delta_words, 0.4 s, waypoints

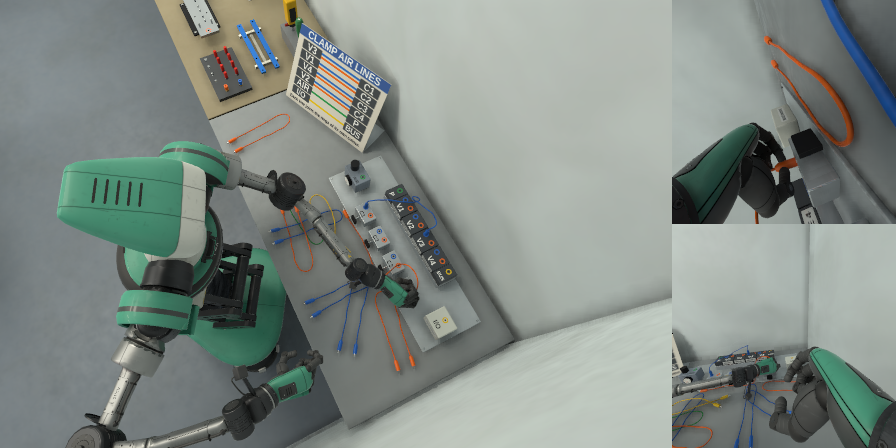R -77 1104 98, 13 71 69, 98 -19 2, 12, tips 18 27 106, 18 66 108, 6 43 74, -10 40 66, -22 39 60. L 265 1367 309, 88 37 28, -31 3 95, 0, tips 17 -36 106, 18 -57 108, 7 -45 63, -10 -43 56, -22 -42 51. Base. Camera 1425, 0 93 37, 100 0 0

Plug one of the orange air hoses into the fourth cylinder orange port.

R right 1 tipaway 0 open 1t500500500i500500500m500500500l500500500 L right 1 down 3 tipaway 0t504479486i505521484m500500501r500500500l501501501 B500500500
